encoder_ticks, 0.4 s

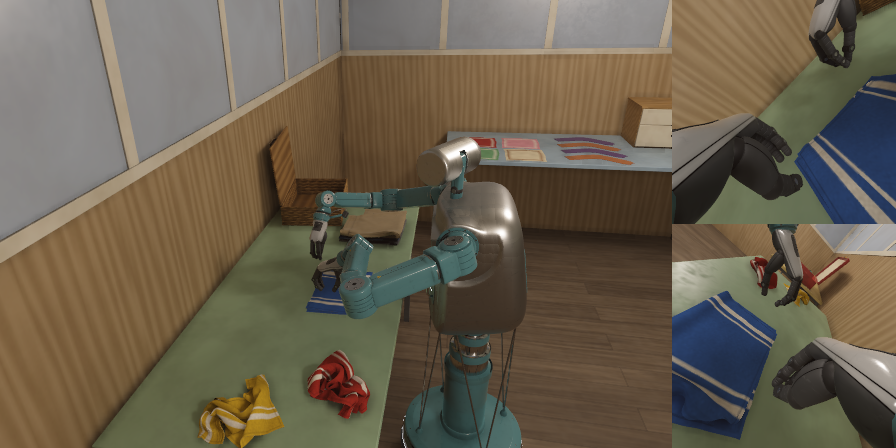R joints 75 31 -56 72 90 -75 -47, 588 -145 96, 0 1 -100, 21 98 1, 0, tips 14 45 123, 22 54 125, 3 50 126. L joints 84 34 -86 121 34 -84 82, 503 75 100, 9 -3 -100, -99 11 -9, 30, tips 15 -24 124, 21 -69 125, 4 -70 125. Torso joints 253. Base. Camera 137 1499 1040, 20 -88 -43, -98 -21 -3
2898,2400,1408,2867,3071,1194,1512,0,14,45,123,22,54,125,3,50,126,3004,2431,1065,3423,2439,1089,2977,30,15,-24,124,21,-69,125,4,-70,125,253,0,0,2048

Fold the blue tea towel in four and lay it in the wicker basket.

2897,2387,1400,2879,3037,1224,1587,0,13,45,123,22,51,124,4,49,125,2969,2345,1082,3410,2397,930,3150,30,15,-24,124,21,-69,125,4,-70,125,253,0,0,2048
